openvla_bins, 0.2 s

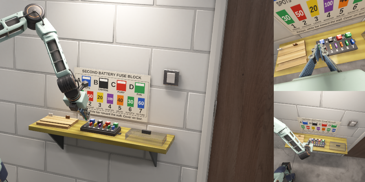R -249 119 1746, 17 54 83, 95 13 -28, 5. Base. Camera 1355, 6 -97 -23

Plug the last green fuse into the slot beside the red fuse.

127 138 130 128 128 128 0 128 128 128
